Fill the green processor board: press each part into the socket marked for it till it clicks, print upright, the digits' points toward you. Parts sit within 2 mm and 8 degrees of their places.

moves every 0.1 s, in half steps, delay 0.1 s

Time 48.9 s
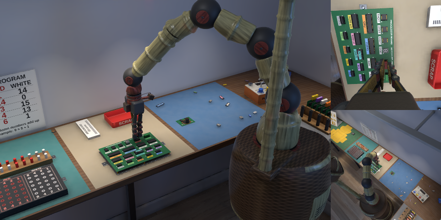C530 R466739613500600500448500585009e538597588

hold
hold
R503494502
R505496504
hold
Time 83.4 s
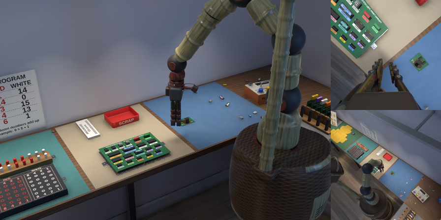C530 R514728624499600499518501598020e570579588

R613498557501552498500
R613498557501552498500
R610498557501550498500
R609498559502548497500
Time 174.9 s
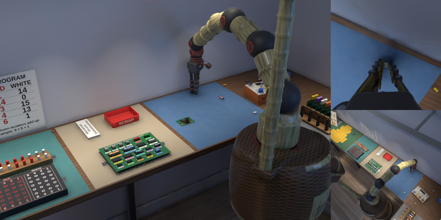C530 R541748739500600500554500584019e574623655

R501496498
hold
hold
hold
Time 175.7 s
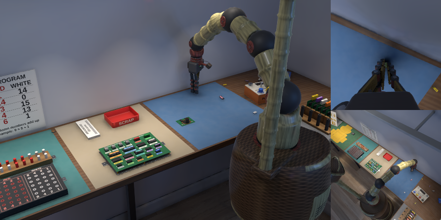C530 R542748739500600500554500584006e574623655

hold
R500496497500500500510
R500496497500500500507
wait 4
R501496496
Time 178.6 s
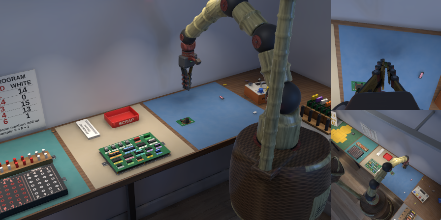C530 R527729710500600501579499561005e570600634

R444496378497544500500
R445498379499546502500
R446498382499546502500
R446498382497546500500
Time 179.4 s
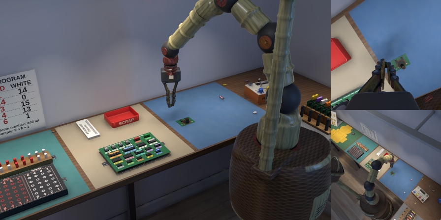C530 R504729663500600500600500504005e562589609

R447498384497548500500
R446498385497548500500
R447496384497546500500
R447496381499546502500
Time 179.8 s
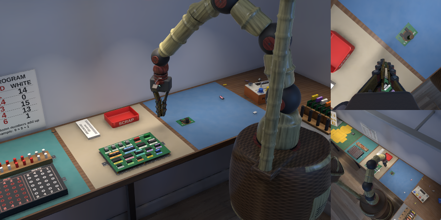C530 R493729640500600501596500471005e557587598

R447496381499544502500
R446498382499542502500
R446498385497540500500
R446498385497540500500
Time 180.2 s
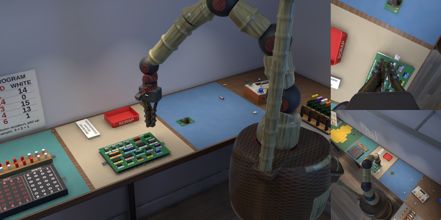C530 R482729616500600501583500444005e552587587

R446496385499538502500
R446498382499536502500
R447502386498530503500
R453510396498526503500
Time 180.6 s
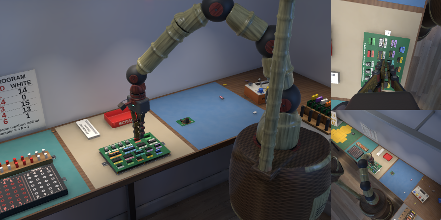C530 R470729593501600501565500424005e546588577

R461524415499520502500
R470534435499514502500
R483540463
R494536485
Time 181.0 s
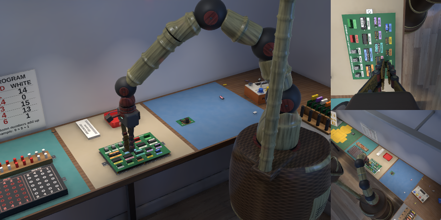C530 R462734575500600501553500415005e539593569

R501524498
R502510501
hold
hold
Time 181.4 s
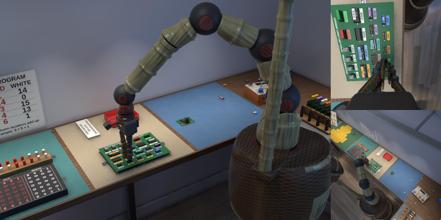C530 R461739573500600500552500415005e536596568

hold
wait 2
R505496504
R506498505
hold
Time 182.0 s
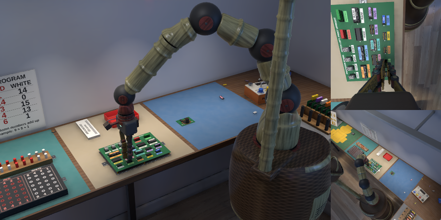C530 R461739573500600500552500415005e536596568

hold
hold
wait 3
R501502498
R501506498
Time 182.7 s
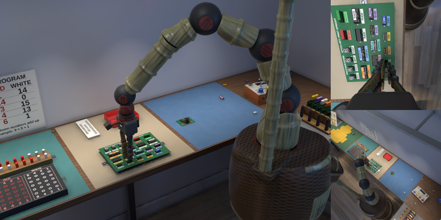C530 R461740573500600500552500415005e536596569

R501510498
R501508498
R503506500
R503504500
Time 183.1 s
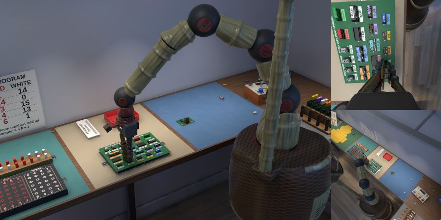C530 R461742573500600500552500415005e535598568

R504506501
R503512500
R503518500
R503522500
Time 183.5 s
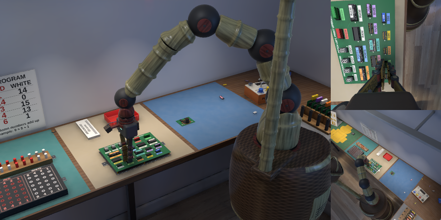C530 R461743573499600500552500415005e535598568

R503528500
R503532500
R503524500
R504512501
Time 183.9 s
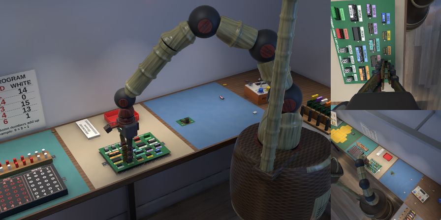C530 R461743573499600500552500415006e533599568

R504504501
R504496501
R504494501
R503492500
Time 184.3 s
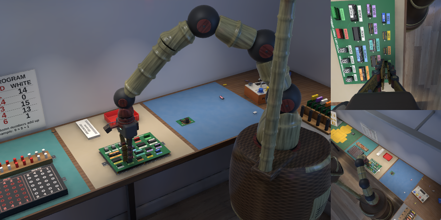C530 R461743573500600500552500415006e534599568

hold
hold
R503494500500500500500
R503496500500500500510
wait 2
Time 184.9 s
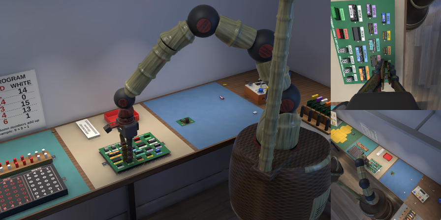C530 R461743573500600500552500415006e535598568

hold
hold
hold
hold
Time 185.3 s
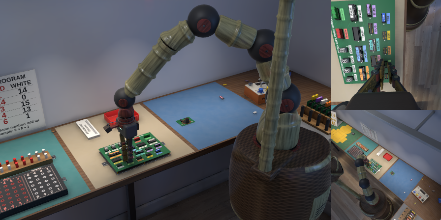C530 R461743573500600500552500415013e535598568

hold
R504492501
R507466503
R517438511500500500509
R548426533500498500500
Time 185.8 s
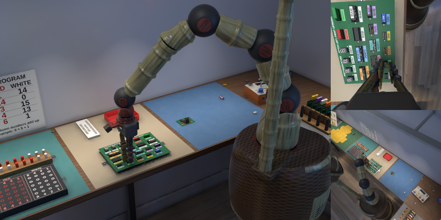C530 R461741573500600500552500415016e536597568

R585436557
R608458573500496500500
R616478580
R619494582501496498500
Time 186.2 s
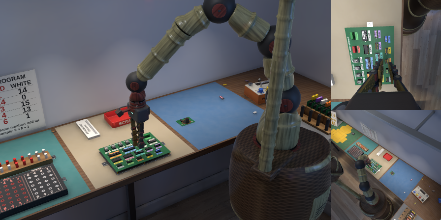C530 R474729582499600500553500416018e550586572

R617498581
R617500581501496498500
R619498582501496498500
R619498582501496498500
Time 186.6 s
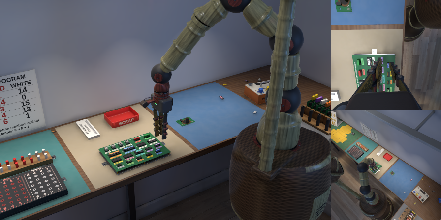C530 R498729598499600500555500417025e564580578

R619498582501496498500
R619498582502496497500
R619498582502496497500
R619498582502496497500
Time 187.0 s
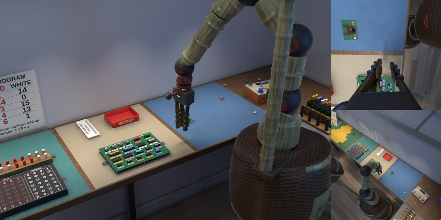C530 R521729614499600499558500418025e577576583

R619498582501496498500
R617498581501496498500
R614498581502496497500
R614498581502496497500
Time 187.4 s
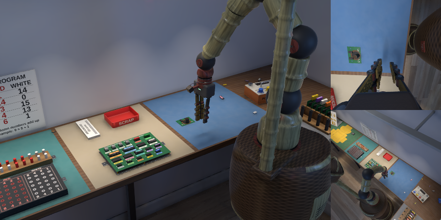C530 R544728630498600499560500420025e588574587

R616498582502496497500
R619498582502496497500
R620498583502496497500
R619498585502496497500
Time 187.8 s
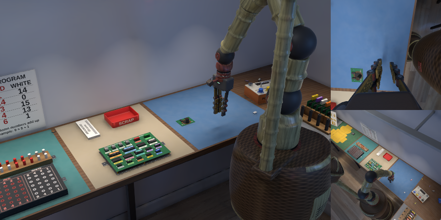C530 R567729646499600499562500421025e595574593

R619498585502496497500
R619498582
R617500581502496497500
R611510576
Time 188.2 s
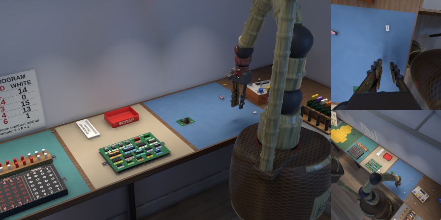C530 R591729662499600499564500423025e603576601

R600522570
R579536555501498496500
R556546539
R531548519
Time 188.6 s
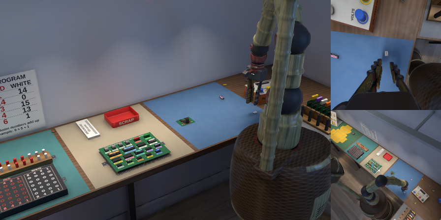C530 R611733676499600499565500424025e610580613

R515540507
R503524500
R501510498
R500502500
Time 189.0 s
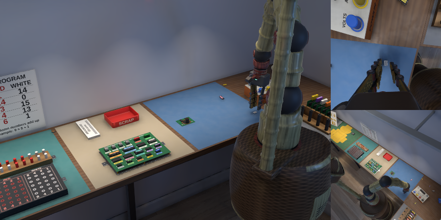C530 R615741679500600499565499424025e612586620

hold
hold
R500496497
hold
hold
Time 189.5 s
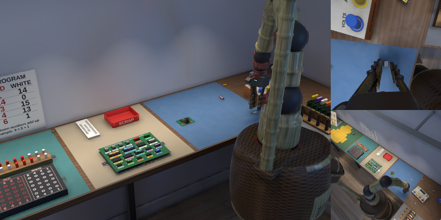C530 R615742679500600500565500424025e612586620

hold
R498498496
R498498493
hold
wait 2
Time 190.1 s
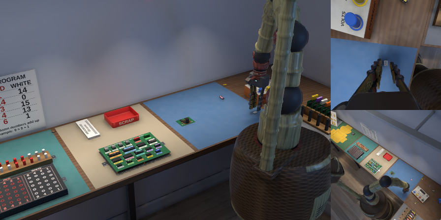C530 R615742678501600500565500424025e612586620

hold
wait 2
R500508497
R498518496
R498522496
